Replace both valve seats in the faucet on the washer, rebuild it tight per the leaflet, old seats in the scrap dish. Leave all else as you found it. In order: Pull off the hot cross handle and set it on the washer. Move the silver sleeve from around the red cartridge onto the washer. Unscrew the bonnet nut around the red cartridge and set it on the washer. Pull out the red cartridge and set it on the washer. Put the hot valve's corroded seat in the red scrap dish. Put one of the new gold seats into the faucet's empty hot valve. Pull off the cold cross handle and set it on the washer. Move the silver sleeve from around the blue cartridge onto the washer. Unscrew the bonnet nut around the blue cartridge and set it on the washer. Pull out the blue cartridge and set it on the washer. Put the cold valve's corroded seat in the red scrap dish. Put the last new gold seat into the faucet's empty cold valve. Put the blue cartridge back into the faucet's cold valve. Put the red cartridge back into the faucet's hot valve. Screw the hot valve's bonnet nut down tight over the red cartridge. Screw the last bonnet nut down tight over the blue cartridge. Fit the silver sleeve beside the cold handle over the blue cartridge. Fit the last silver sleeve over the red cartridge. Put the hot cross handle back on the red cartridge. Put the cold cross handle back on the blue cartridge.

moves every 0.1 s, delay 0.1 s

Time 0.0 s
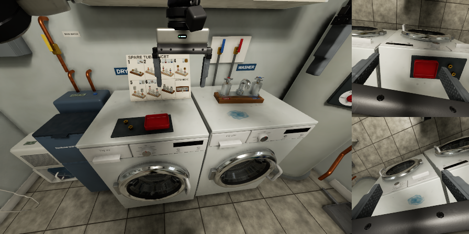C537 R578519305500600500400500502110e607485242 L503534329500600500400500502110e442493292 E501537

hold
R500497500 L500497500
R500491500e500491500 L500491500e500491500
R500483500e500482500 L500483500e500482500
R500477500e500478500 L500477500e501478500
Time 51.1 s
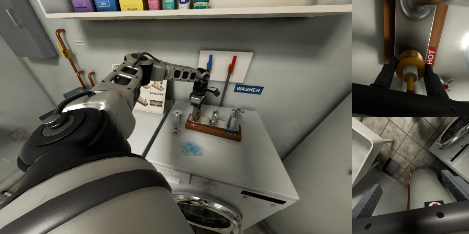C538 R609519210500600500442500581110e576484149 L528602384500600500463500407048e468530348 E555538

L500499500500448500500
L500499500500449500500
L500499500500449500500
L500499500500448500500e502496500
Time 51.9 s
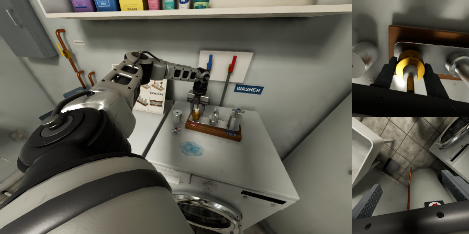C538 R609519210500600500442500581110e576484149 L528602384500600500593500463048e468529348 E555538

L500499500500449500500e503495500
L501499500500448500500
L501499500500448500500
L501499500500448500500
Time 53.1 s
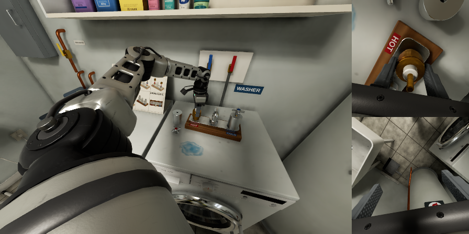C538 R609519210500600500442500581110e576484149 L528600384499600500501500600048e470526348 E555538

hold
L500492500
L500484500
L500476500
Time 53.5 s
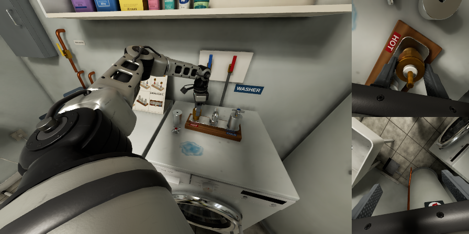C538 R609519210500600500442500581110e576484149 L529599384500600500502500600048e469525347 E555538

L500470500
L499465500
L499463499500501500500
L499471496500508500500
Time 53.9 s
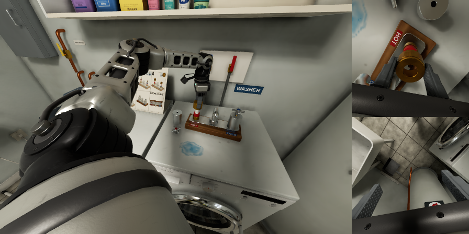C538 R609519210500600500442500581110e576484149 L528584384500600500502500600048e468521347 E555538

L498482493500515500500
L496492488500518500500
L495498483500519500500
L494503481500519500500
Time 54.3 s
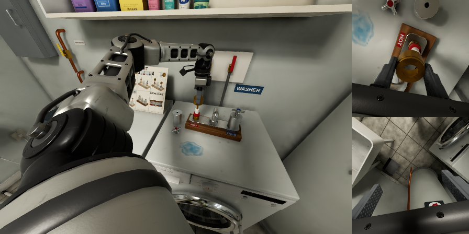C538 R609519210500600500442500581110e576484149 L527578380500600500524500597048e464519346 E555538

L494507481499519500500
L494510483499519500500
L495511484500519500500
L495512484500518500500
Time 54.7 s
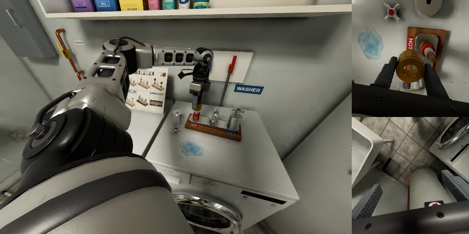C538 R609519210500600500442500581110e576484149 L525581372500600500551500586048e458521346 E555538

L495514485500518500500
L495515487500519500500e494501499
L496516488500519500500e495501499
L497516489500518500500e496505500
